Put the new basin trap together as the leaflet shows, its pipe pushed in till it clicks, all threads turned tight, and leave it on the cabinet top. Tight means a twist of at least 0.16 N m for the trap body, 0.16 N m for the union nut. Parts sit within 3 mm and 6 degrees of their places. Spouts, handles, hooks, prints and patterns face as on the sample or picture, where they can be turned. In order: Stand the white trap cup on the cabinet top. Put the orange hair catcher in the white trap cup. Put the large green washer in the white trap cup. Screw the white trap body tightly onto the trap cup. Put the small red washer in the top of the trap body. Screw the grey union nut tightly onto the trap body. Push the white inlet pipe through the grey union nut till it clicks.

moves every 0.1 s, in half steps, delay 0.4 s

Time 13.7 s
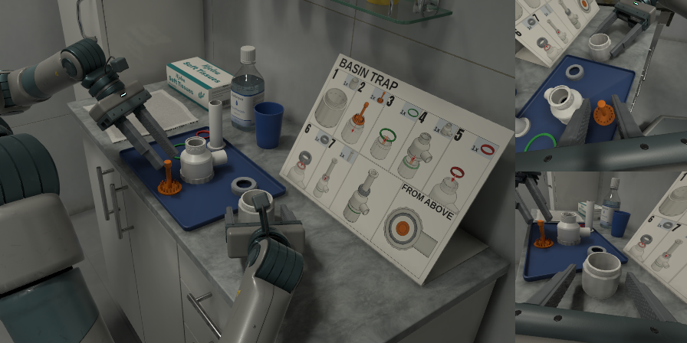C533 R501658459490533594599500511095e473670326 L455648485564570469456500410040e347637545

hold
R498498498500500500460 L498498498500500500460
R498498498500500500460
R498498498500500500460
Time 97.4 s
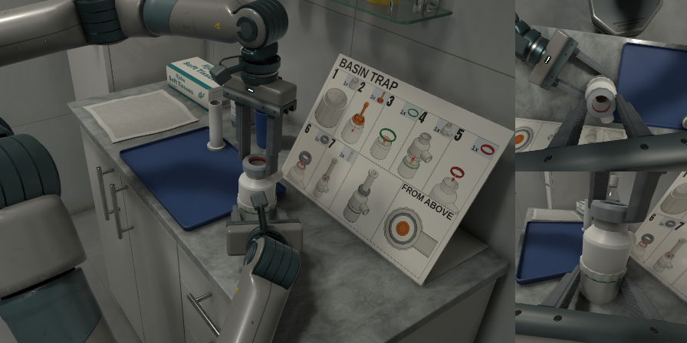C533 R501659461491533594600500509071e472672328 L501632458500600500424500565055e427573499

L498498498500420500500
L498498500500404500500
L498498500500400500500
L496498500500400500500
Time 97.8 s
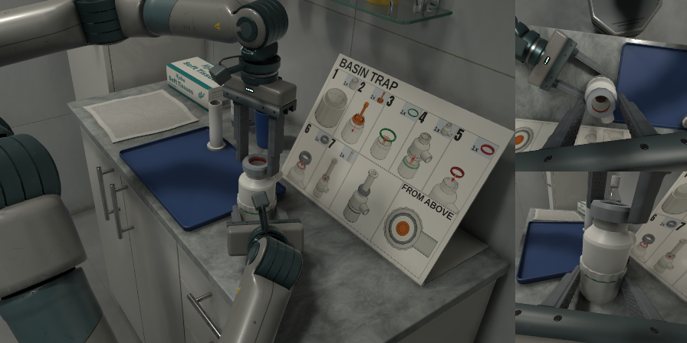C533 R501659461490533594599500511071e473672328 L501632458500600500423500563064e427573499

L496488502500416500500
L494472502498448498500
L489464515494474494500
L480468533487486489500
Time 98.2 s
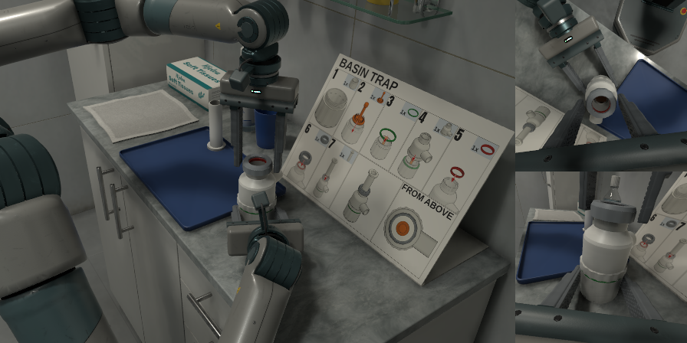C533 R501659461490533594599500511071e473672328 L501632458500600500401500517064e427572499

L470478558479486483500e441522602
L463486575473484480500
L458490583468480476493
L458488585468480476500
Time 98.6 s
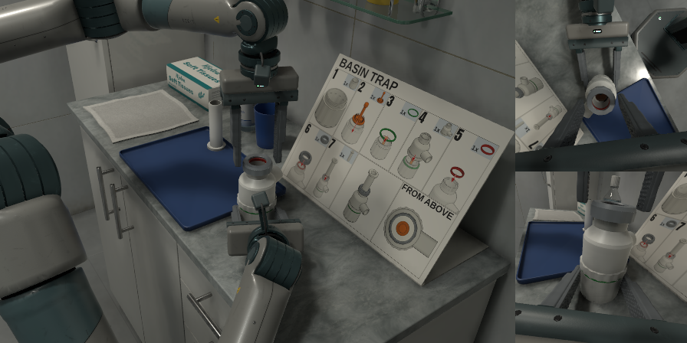C533 R501659461490532594599500511071e473672328 L501629459501600499402500479064e426570500

L458488585468478476500
L460488585468480476500
L460488585468480476500
L458486587468480474500
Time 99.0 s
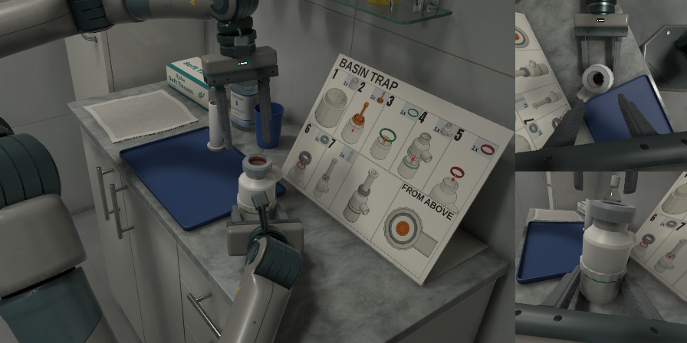C533 R501659461490533594599500511071e473672328 L496626470513598485405508469058e413575520

L458486587468478476500
L458486587468478476500
L460488585468480476500
L460490585468480474500
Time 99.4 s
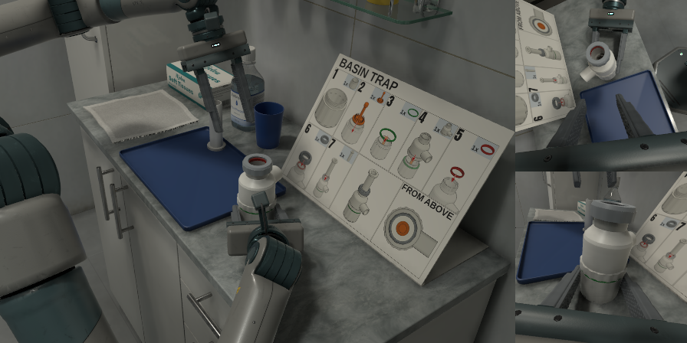C533 R501659461490533594599500511071e473672328 L489624485530591470412514455057e394584539

L460494585468480474500
L460498585468478474500
L462504583468478476500
L463510581468480476500
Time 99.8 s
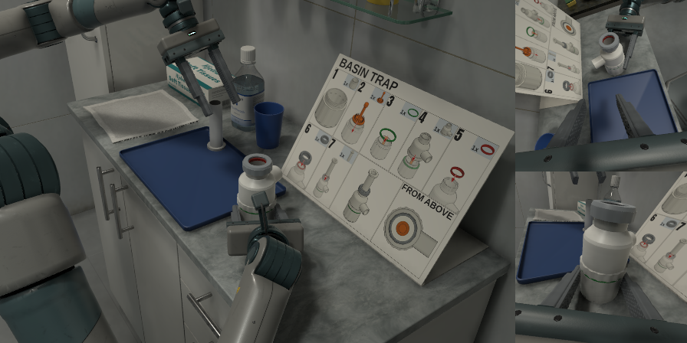C533 R501659461490533594599500511071e473671328 L482622500547578459421517441057e373596550

L465518577468480474500
L467528574468480474500
L469540568468478474500
L472554564468478476500
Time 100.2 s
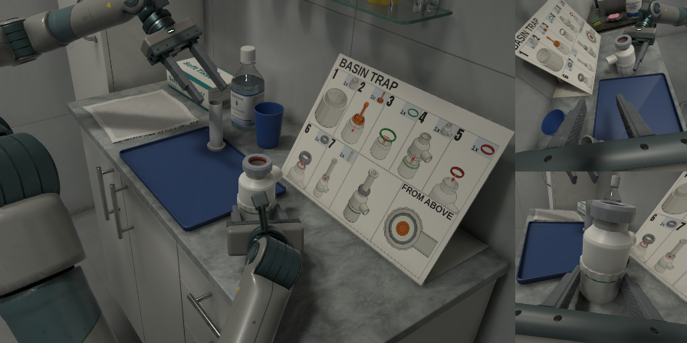C533 R501659461490533594599500511071e473671328 L476622515563561453432516429057e353609554

L477572552470480476500
L485590539472482478500
L492594525477484482500
L497582512483488487500
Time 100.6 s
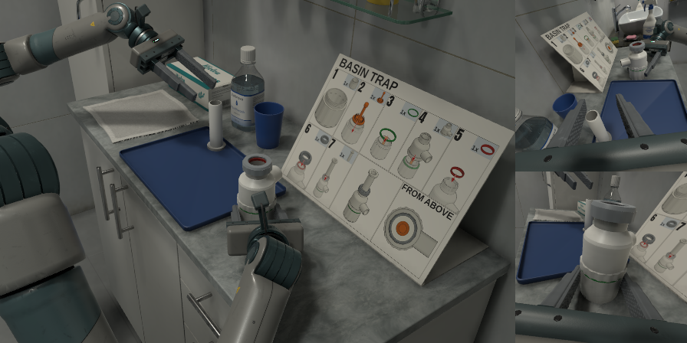C533 R501659461490533594599500511071e473671328 L470626528577541451443510418057e338624552

L498556504489492491500
L498528498
L498510498
hold
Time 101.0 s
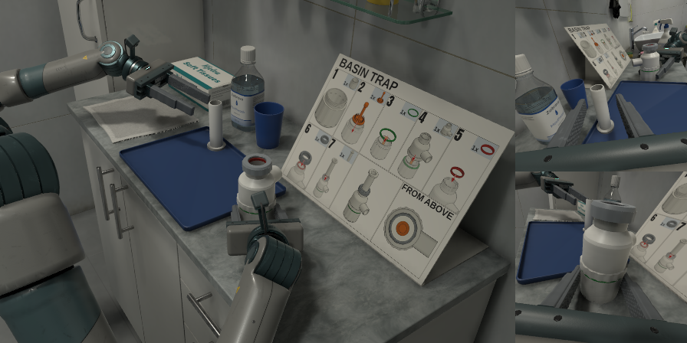C533 R501659461490533594599500511071e473671328 L467640536586523455453502412057e328641544

hold
hold
hold
L500498498
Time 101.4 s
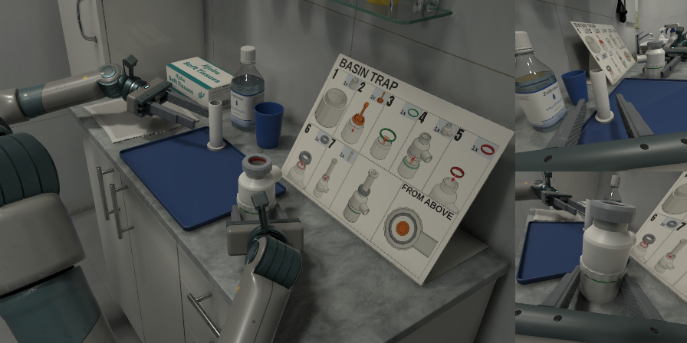C533 R501659461490533594599500511071e473671328 L467648537589517457457500410057e327648539

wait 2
L515504491
L535510482
L550516472
L554518472
L545516477
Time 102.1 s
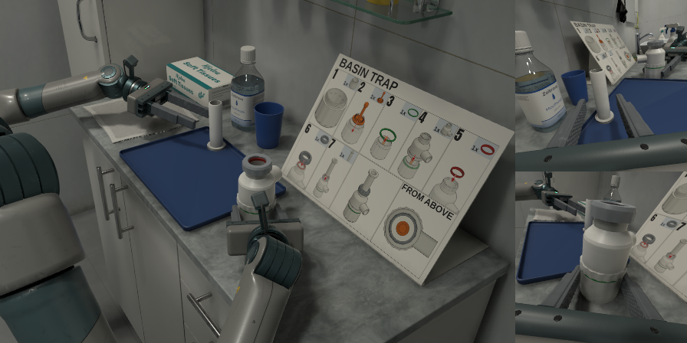C533 R501659461490533594599500511071e473671328 L467648536589517457457500410057e327648539

L531512484
L515504491
hold
hold
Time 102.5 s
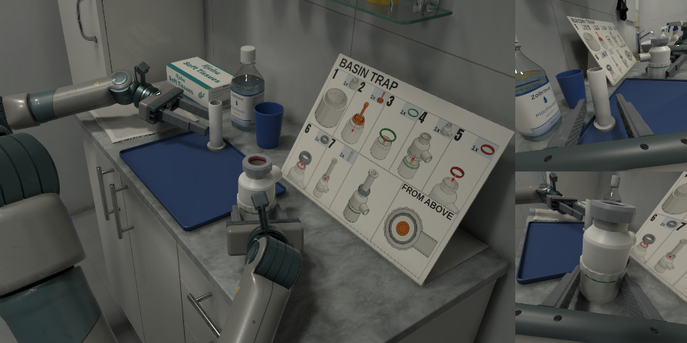C533 R501659461490533594599500511071e473672328 L476651532589517457456500410057e334650538

hold
L498500498500500500460
L498500498500500500460
L498498498500500500460
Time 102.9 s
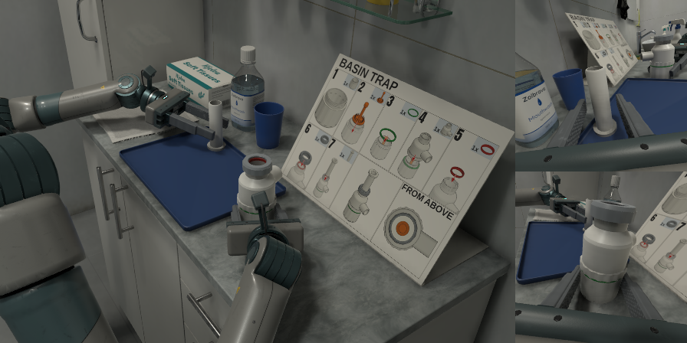C533 R501659461490533594599500511071e473671328 L479652531589517457457500410057e338651538

L498498498500500500490
L498494498500500500490
L498476500500500500490
L498452500500500498500
L498418500498500494500
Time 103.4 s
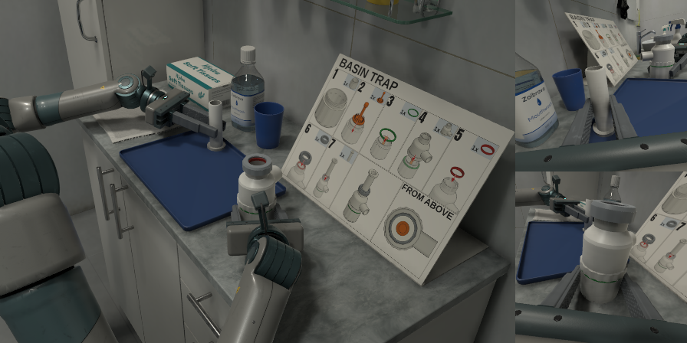C533 R501659461490533594599500511071e473672328 L479652531589517457457500410031e338651538

L498392498495500490500
L498374498493500486500
L498370498493502484500
L498368498493500484500
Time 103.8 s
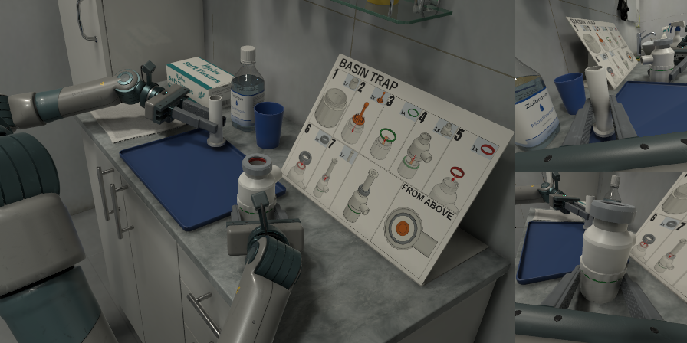C533 R501659461490533594599500511071e473672328 L479648531589517457457500410031e338649539

L498372498493500484500
L498392498495500486500
L496418498489500493500
L498452498457500513500
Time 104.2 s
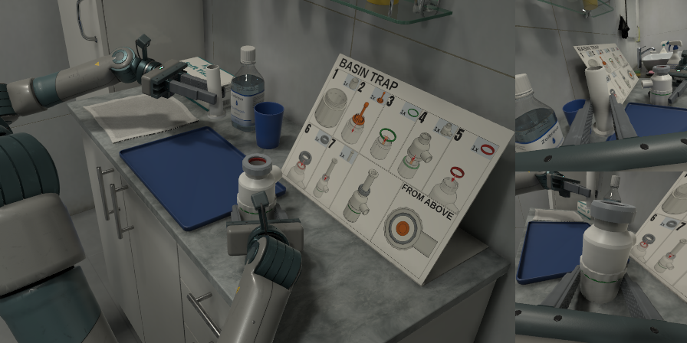C533 R501659461490533594599500511071e473672328 L479627531590509457456500410031e338644542

L498476500422500533500e491466519
L498492500395500549500
L496498500385500554500
L496498500384500556500
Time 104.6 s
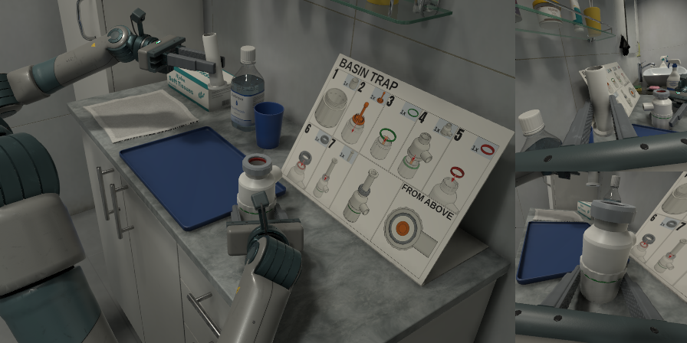C533 R501659461490533594599500511071e473672328 L479610531590501457457497410031e340639545

L498498500384500556500
L498498500384500558500
L498498498384500558500
L496498498384500558500
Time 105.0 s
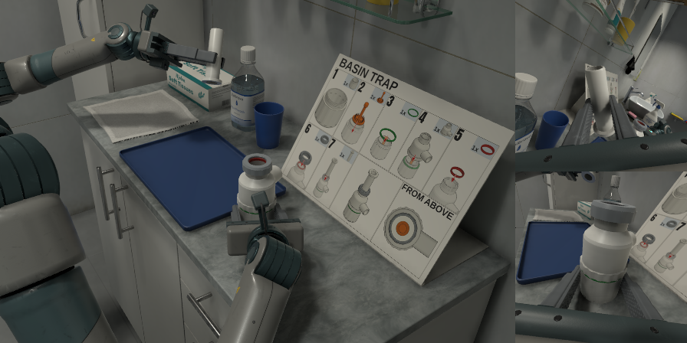C533 R501659461490533594599500511071e473672328 L479608531590500456466436431031e338632548

L498498498384500556500
L498498500384500556500
L498498500384500556500
L498498500384500558500
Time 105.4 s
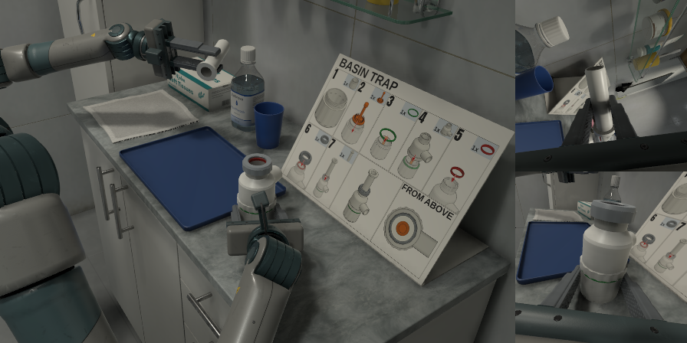C533 R501659461490533594599500511071e473672328 L479608531590500457496400492031e335624552

L498498498384500558500
L498498498384500558500
L498498494389500554500
L505498480422498535500
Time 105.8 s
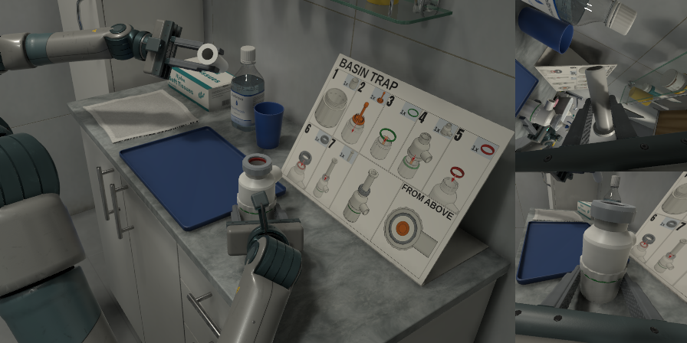C533 R501659461490533594599500511071e473672328 L479608531590500457527423558031e334616554

L511496457459496515500
L523496426486494501500
L531496404496492494500
L536496389497490492500
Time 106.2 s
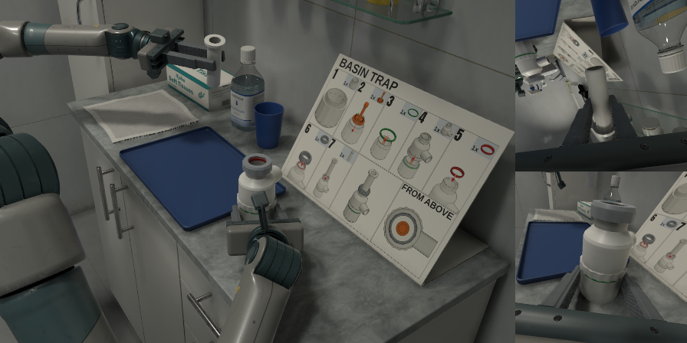C533 R501659461490533594599500511071e473672328 L479608531590500457543488590031e333607556

L536496383497488492500
L536494383497488492500
L536496383497488492500
L538496383497488490500
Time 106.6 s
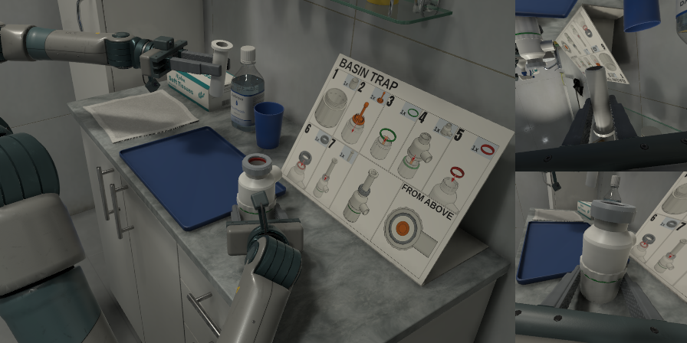C533 R501659461490533594599500511071e473672328 L484608518592497461539500592031e336608556

L538496383497488490500
L536496383497488492500e593558456
L536494383497488492500e599552449
L536496383497488492500e600554441
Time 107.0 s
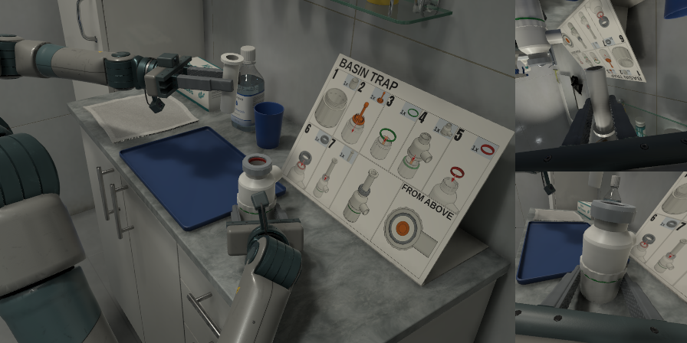C533 R501659461490533594599500511071e473672328 L491608498594493467533500595031e347616553

L534496385497488492500e602558431
L531496396497490492500e591554430
L526498408498492494500
L518508439500494496500
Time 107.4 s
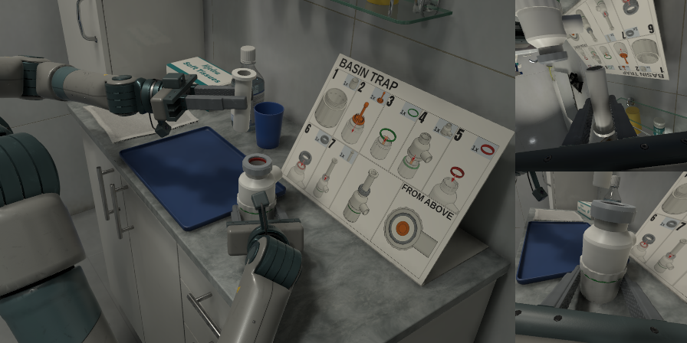C533 R501659461490533594599500511071e473671328 L498607478596488475526500597031e363626546

L508516465
L501516488
L498508496
hold
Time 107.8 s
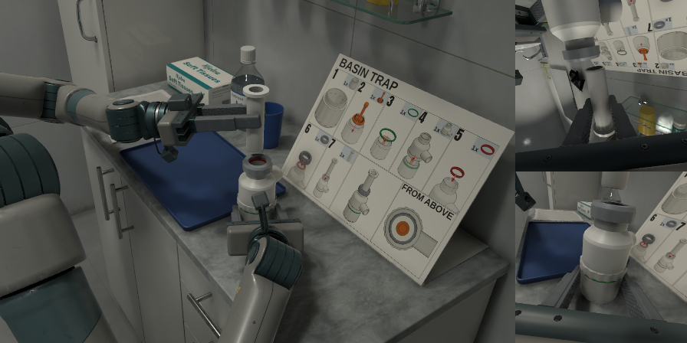C533 R501659461490533594599500511071e473672328 L504607460597483480520500598031e380636534

hold
hold
hold
hold
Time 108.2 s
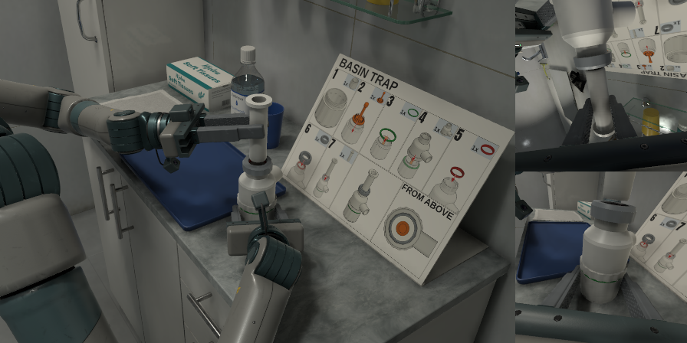C533 R501659461490533594599500511071e473671328 L505610457597483481519500598031e382640530

L496498502
L494498502
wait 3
L498498500
L500500500
L500506498
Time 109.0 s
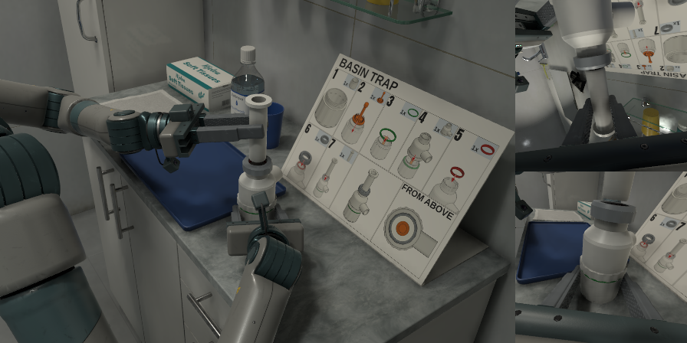C533 R501659461490533594599500511071e473672328 L504610458597483481519500598031e382640530

L498512498
L496522498
L496530500
L496538500e483532487
L498544500e483534485
L498542498500500502500e485526489
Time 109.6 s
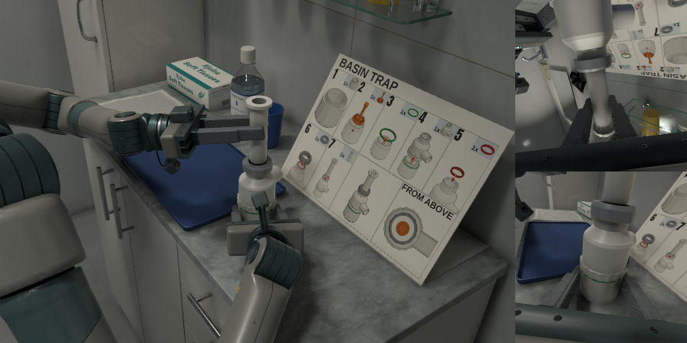C533 R501659461490533594599500511071e473672328 L505611457597483481519500598031e382641529

L498538498500500504500e489518493
L496532500500500506500e494506498
L496530500501500508500e496498504
L498538500e496496506
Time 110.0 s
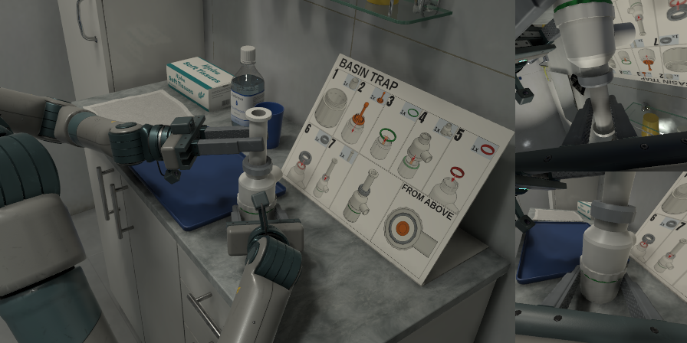C533 R501659461490533594599500511071e473671328 L505617458597483481519500598031e379646527

L498544500501500510500e496498504
Le494498506
L498544502501500512500
L498534500
